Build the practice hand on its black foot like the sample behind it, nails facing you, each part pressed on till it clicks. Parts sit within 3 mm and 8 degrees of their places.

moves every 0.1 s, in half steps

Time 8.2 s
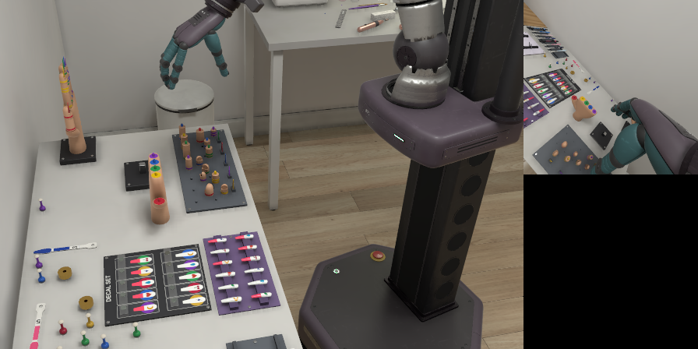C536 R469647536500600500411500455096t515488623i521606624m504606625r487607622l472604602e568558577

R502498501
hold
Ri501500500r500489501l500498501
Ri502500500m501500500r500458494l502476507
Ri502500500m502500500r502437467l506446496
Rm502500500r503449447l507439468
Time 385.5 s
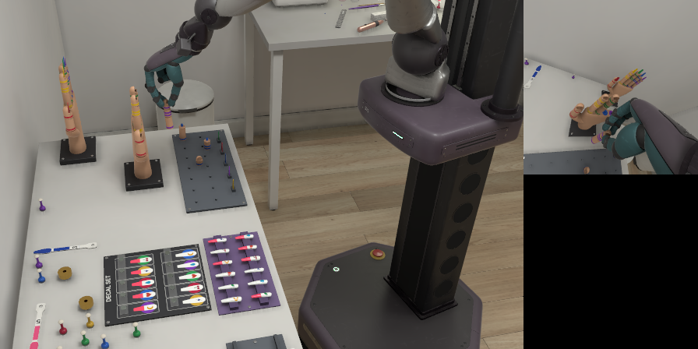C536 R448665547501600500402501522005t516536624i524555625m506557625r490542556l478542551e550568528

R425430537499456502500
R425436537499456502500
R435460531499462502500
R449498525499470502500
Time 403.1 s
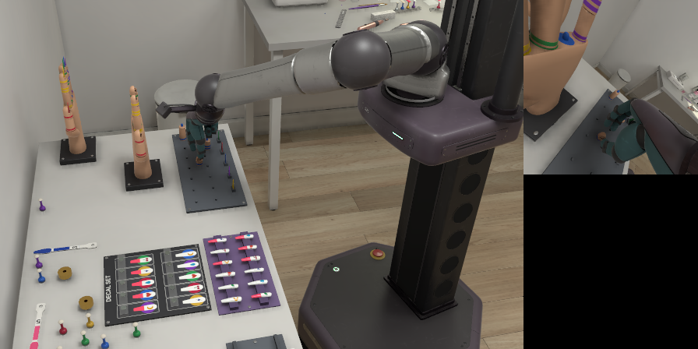C536 R464706558500600500469500595022t515529624i524565626m506565625r490540566l479539560e542615490

R502524501
R502524501
R500518503
R500512503
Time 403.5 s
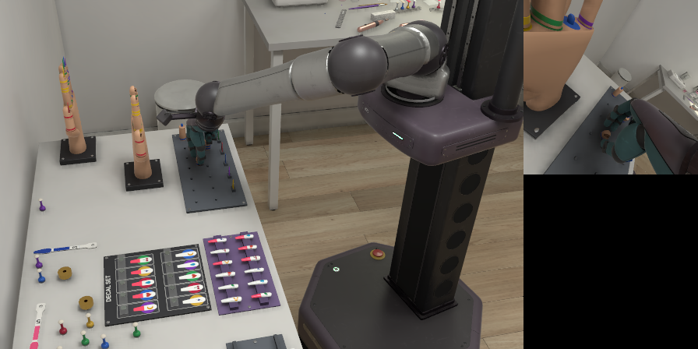C536 R465711558500600500469500595022t515529624i524565626m506565625r490540566l479539560e541617490

hold
hold
hold
Rt500505500i500494500m500495500
hold
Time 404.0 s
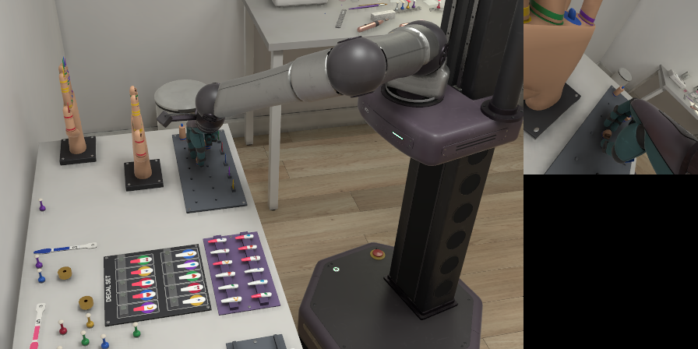C536 R464711558500600500469500595020t515529624i524564626m506565625r490540566l479539560e541618490

Rt500505500i500494500m500495500
Rt500504500i500493500m500495500
Rt500504500i500494500m500495500
Rt500502500i499493499m500495499
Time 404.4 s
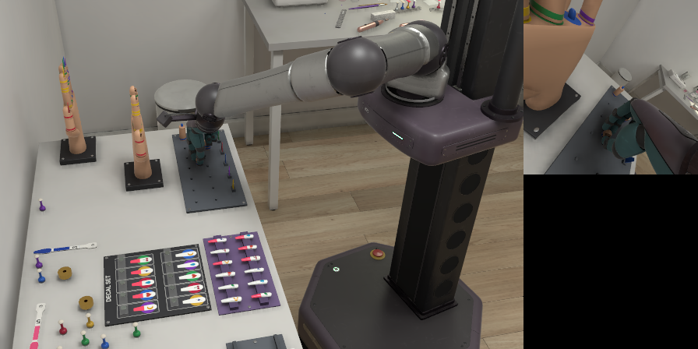C536 R464711558500600500469500595008t515534625i524557626m506558626r490540566l479539560e541618490

Rt501503499i499497499m500499499
Rt501508497i499497498m500498498r500500499l500500498
Rt502513496i499496498m500497498r500500497l501500497
Rt501512496i499495498m500496498
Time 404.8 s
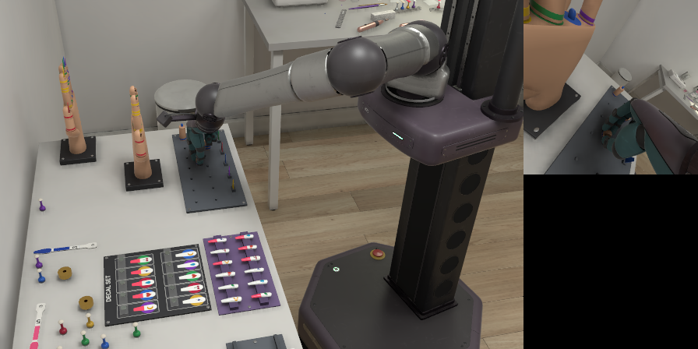C536 R464711558500600500469500595007t515535624i524556626m506558625r490540565l479539558e541618490

Ri498493498m500495498r500500497l501501497
Rr500500497
Rl500500498
Rr500500497l500500498
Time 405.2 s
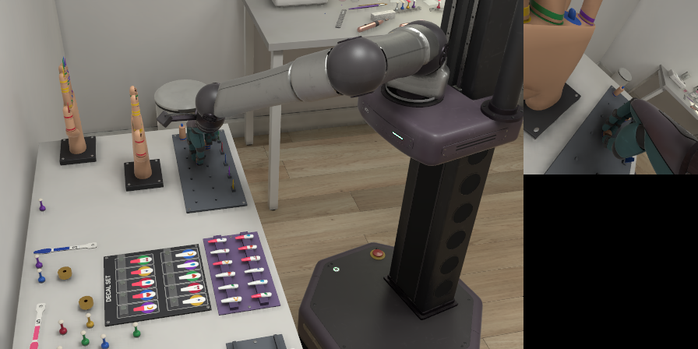C536 R464711558500600500469500595006t515536624i524556626m506558625r490540560l479540555e541618490

hold
Rr500501497l500501498
hold
R502496501
R502492501r500501499l500501498
R500486503
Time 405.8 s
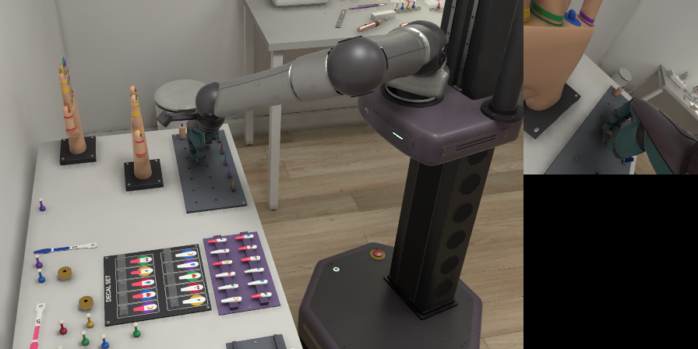C536 R465711558500600500469500595006t515536624i524556626m506558625r490541557l478541552e541617490

R500482503
R503478510500498500500r499501499
R506478522500496500500
R509474542500492500500
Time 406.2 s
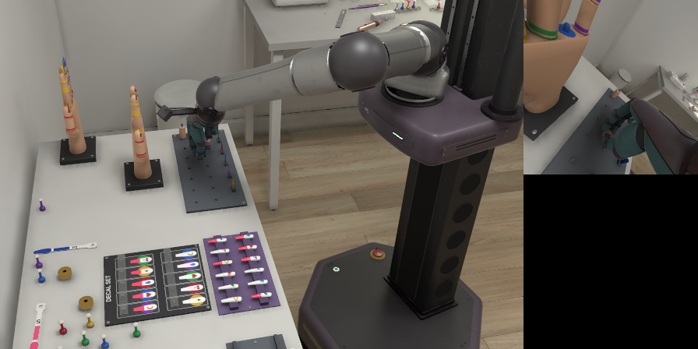C536 R465708559500600500468500595006t515536624i524556626m506558625r490542556l478542551e542615491

R512470558500490500500
R515468568500488500500
R515470568500488500500
R513478557500490500500
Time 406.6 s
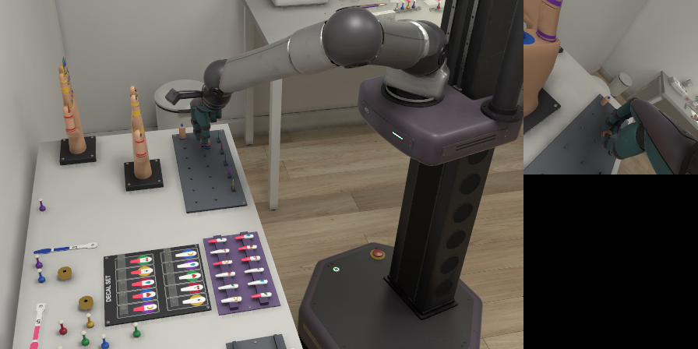C536 R467703570500600500461500592006t515536624i524556626m506558625r490542556l478542551e539606497

R511492543
R507500528
R504502515502498501500
hold
